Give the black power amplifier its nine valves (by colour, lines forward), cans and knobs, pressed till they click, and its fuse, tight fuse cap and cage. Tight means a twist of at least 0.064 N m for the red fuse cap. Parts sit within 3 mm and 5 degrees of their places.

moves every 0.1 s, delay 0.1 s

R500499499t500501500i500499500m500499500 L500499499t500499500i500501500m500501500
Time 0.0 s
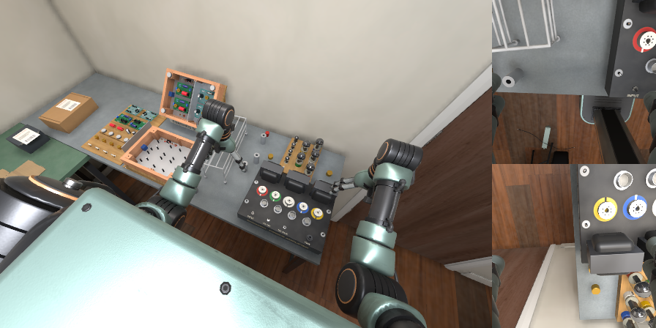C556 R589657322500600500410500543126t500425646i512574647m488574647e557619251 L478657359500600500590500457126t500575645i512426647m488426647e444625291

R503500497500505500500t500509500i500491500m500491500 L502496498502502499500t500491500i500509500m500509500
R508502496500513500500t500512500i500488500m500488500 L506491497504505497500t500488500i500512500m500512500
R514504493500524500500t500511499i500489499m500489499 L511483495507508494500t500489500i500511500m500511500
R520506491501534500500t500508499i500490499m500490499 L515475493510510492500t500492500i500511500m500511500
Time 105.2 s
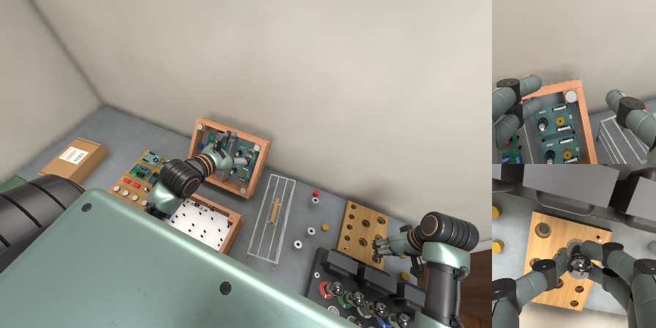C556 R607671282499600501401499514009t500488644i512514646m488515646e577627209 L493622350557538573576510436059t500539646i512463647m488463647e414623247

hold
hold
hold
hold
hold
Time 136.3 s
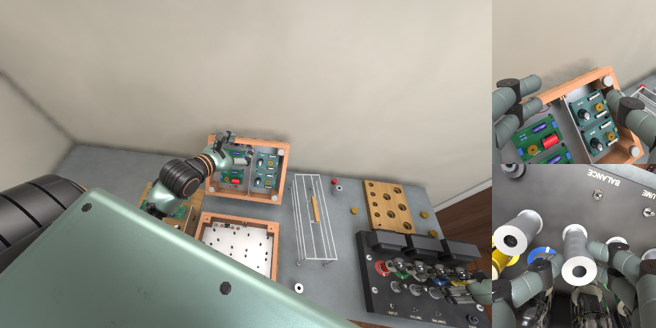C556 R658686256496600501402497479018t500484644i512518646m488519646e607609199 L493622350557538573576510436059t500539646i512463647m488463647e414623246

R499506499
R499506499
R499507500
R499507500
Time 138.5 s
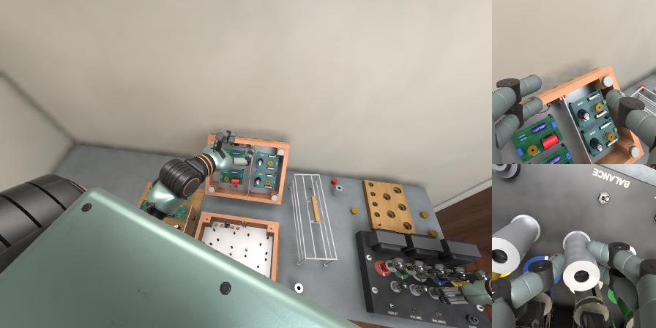C556 R658692256496600501402496479017t500486643i512519646m488521646e605611202 L493622350557538573576510436059t500539646i512463647m488463647e414623247

R499498500t500510496i500492497m500491497
R499499500t500499500i500501500m500501500
Rt500498500i500502500m500502500
Rt500497500i500502500m500503500
Ri500502500
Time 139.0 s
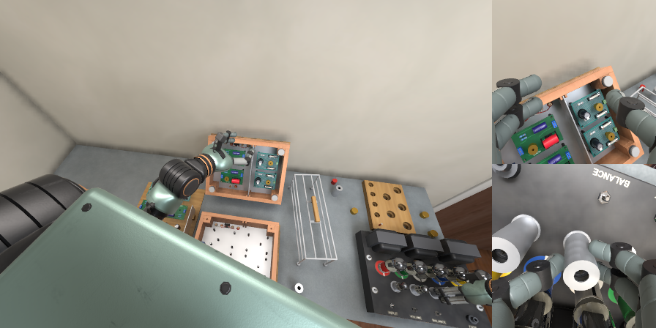C556 R659692256496600501402497479022t500483643i512521646m488523647e606611202 L493622350557538573576510436059t500539646i512463647m488463647e414623247

hold
Rm500499500
R499497499m500499500
R498490499500500499500
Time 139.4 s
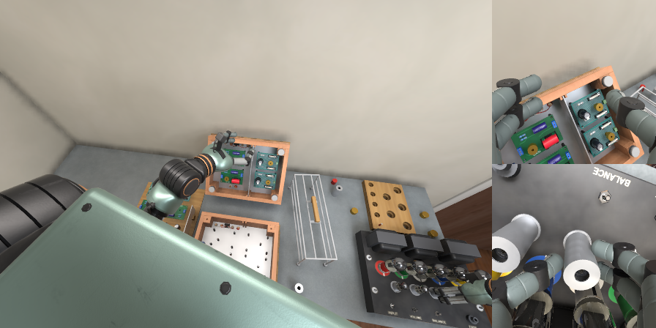C556 R658692256496600502402497479026t500481643i512523646m488525646e606611202 L493622350557538573576510436059t500539646i512463647m488463647e414623247

R498482499499501498500
R498471499499502497500
R497464501499504497500t500496500i500502500m500503500
R495461507499507499500t500493501i500504500
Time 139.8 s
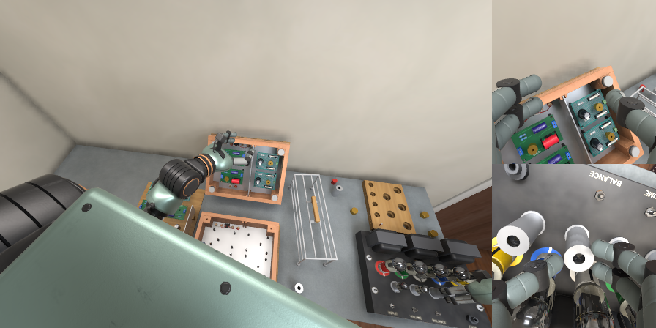C556 R658684256500600501402500480026t500481643i512523646m488524646e607609198 L493622350557538573576510436059t500539646i512463647m488463647e414623246

R494462516500510501500t500492501m500503500
R495470525500511501500t500494501
R496480528500511501500t500496501
R497489524500509501500
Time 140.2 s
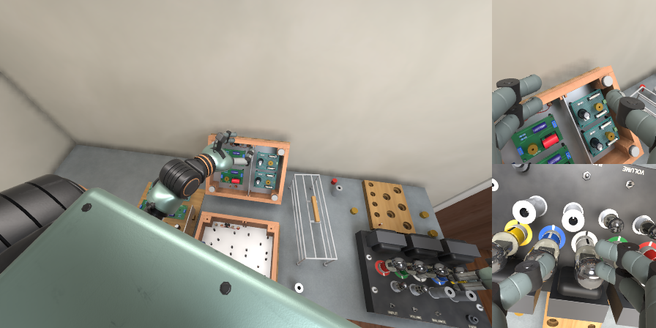C556 R656670264499600500400499494037t500473644i512527646m488527647e610606198 L493622350557538573576510436059t500539646i512463647m488463647e414623247

R498495516500506500500
R499498508i500501500
hold
R499498499
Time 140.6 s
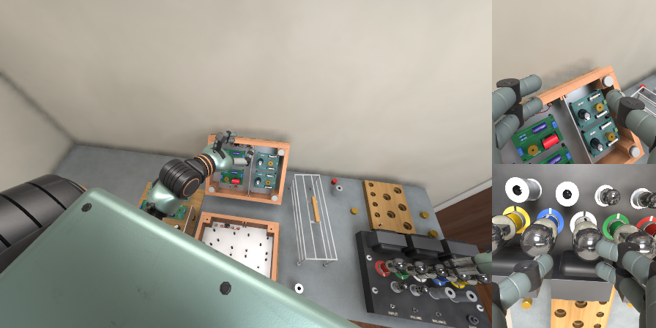C556 R656669269499600500400499502039t500472645i512528646m488528647e609608206 L493622350557538573576510436059t500539646i512463647m488463647e414623246

hold
B500500501
B500501508
B500502522
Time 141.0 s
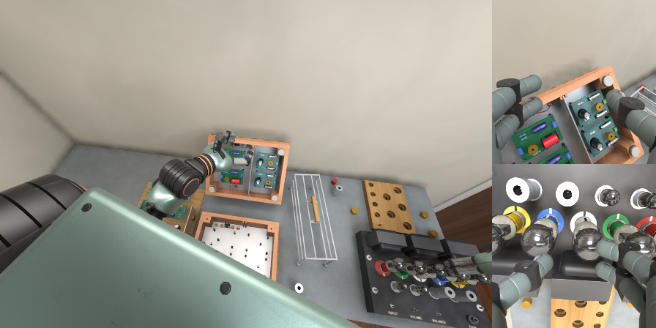C556 R656669270499600500400499502039t500472645i512528646m488528647e609608206 L493622350557538573576510436059t500539646i512463647m488463647e414623247

B500504539
B500506554
B500507563
B500507572
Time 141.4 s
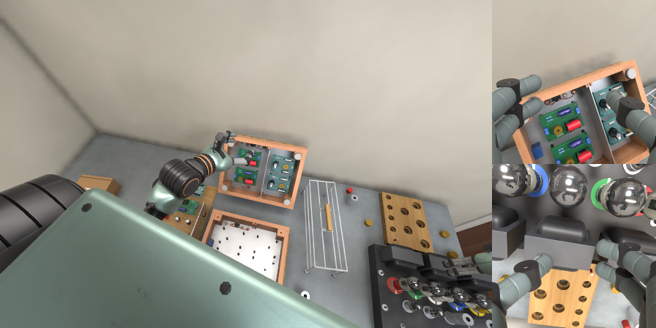C556 R656669270499600500400499502039t500472645i512528646m488528647e608608203 L493622350557538573576510436059t500539646i512463647m488463647e414623249

B499507574
B499508573
B500507566
B500506558
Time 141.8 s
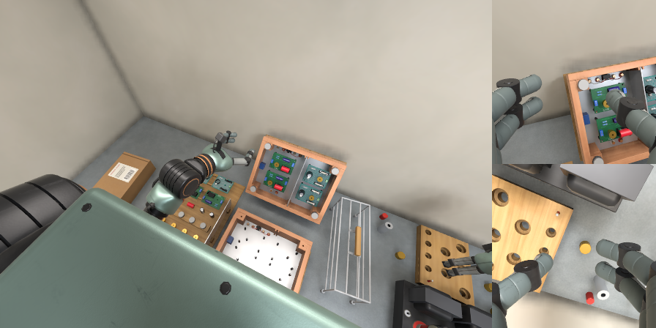C556 R656669270499600500400499502039t500472645i512528646m488528647e609608203 L493622350557538573576510436059t500539646i512463647m488463647e415623248

B500504545
B500503529
B500501513
hold
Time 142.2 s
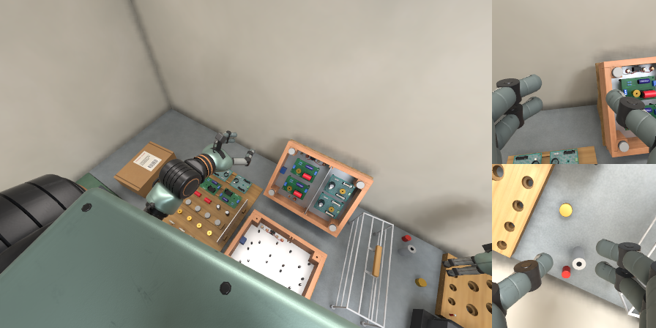C556 R656668269499600500400499502039t500472645i512528646m488528647e609608205 L494622350557538573576510436059t500539646i512463647m488463647e414623246

hold
hold
hold
hold
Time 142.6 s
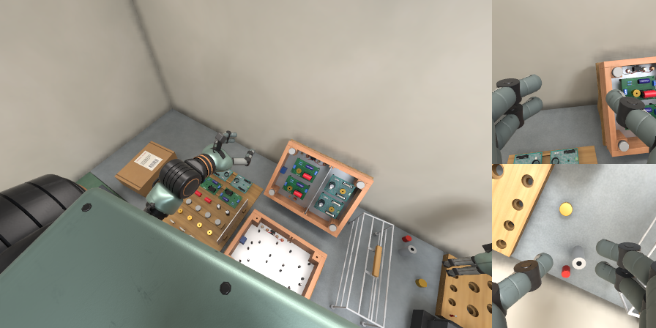C556 R656669270499600500400499502039t500472645i512528646m488528647e608608206 L493622350557538573576510436059t500539646i512463647m488463647e414623247

R498499500 L498500500
R499504499e500505500 L499504499e500505500
R499512499e500513500 L499512499e500513500
R499520499e500520501 L499520499e501520500
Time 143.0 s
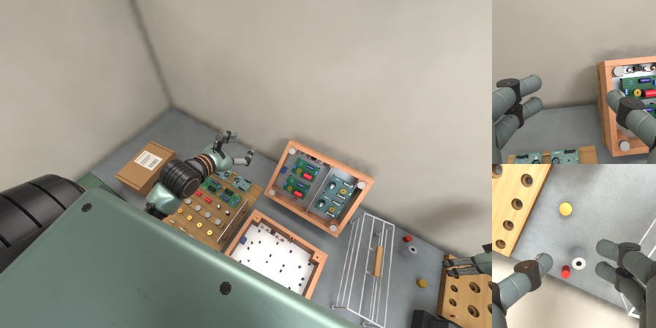C556 R656669270499600500400499502039t500472645i512528646m488528647e609607206 L493622350557538573576510436059t500539646i512463647m488463647e414622246

R499524500e499523502 L499525499e501522498
R499525500e499524502 L499526499e501523498
R499523500e499523501 L499524499e501523499
R499521499e500522500 L499521499e500522500
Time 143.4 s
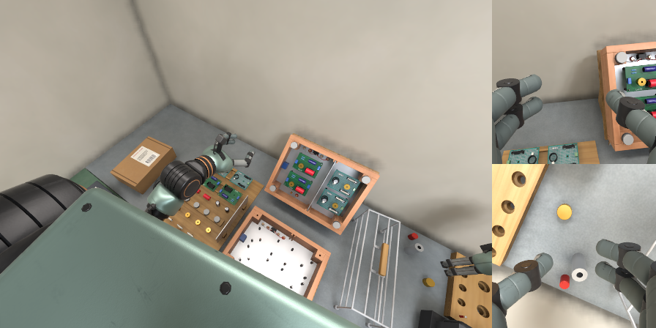C556 R656670270499600500400499502039t500472645i512528646m488528647e608607206 L493624350557538573576510436059t500539646i512463647m488463647e414622246

R499517499e501521499 L499517499e499522502
R499509499e502515499 L499509499e498517505
hold
hold
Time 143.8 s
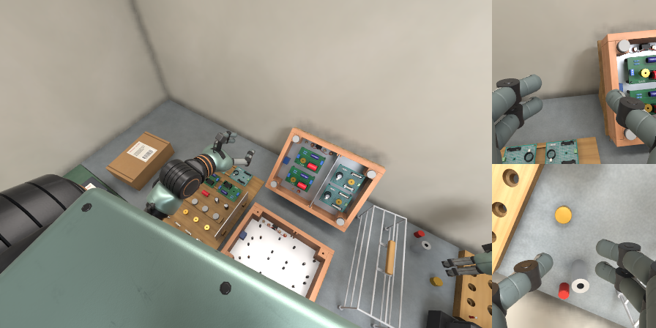C556 R656668270499600500400499502039t500472645i512528646m488528647e609608206 L493622350557538573576510436059t500539646i512463647m488463647e414622246

hold
hold
R499502507500502500500
R499504516500505499500
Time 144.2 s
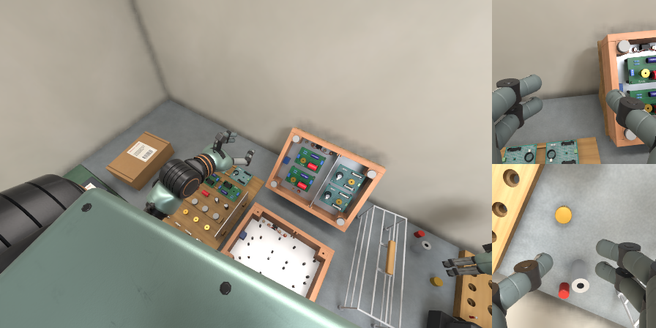C556 R656669270499600500400499502039t500472645i512528646m488528647e609608206 L493622350557538573576510436059t500539646i512463647m488463647e414623247

R498508527500508499500
R498510533500510499500
R497510535500511500500
R497509530500510500500
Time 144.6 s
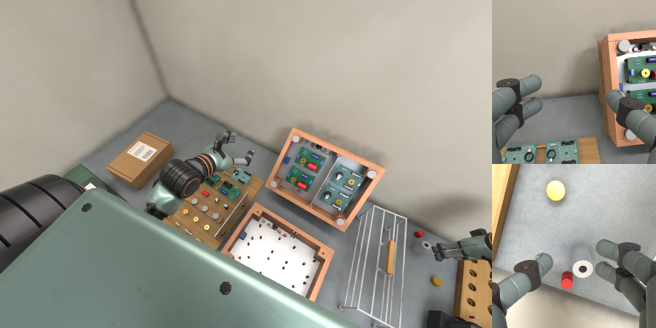C556 R656673281500600500401500514039t500472645i512528646m488528647e606611218 L493622350557538573576510436059t500539646i512463647m488463647e414623246

R498508522500507499500 L498499499
R499506514500505499500
R499502506
hold
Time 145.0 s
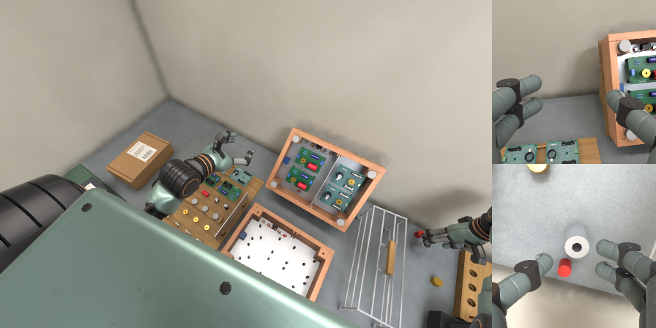C556 R655676290500600500403500523039t500472645i512528646m488528647e603610230 L493622350557538573576510436059t500539646i512463647m488463647e414623246

hold
R500505500
R500511500
R499518500
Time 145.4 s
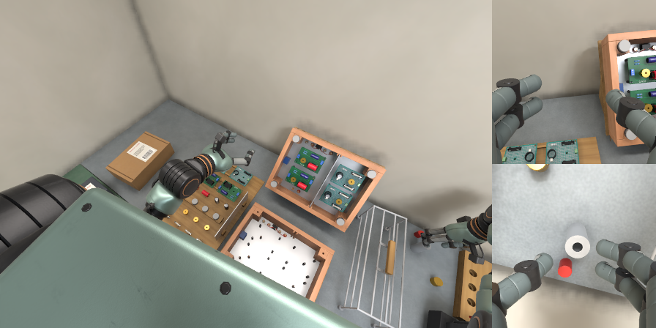C556 R656677290500600500403500523039t500472645i512528646m488528647e603610231 L493622350557538573576510436059t500539646i512463647m488463647e414623246

R499522500
R499521499
R499517499t500503500i500496500m500496500
R499511500t500504500m500495500
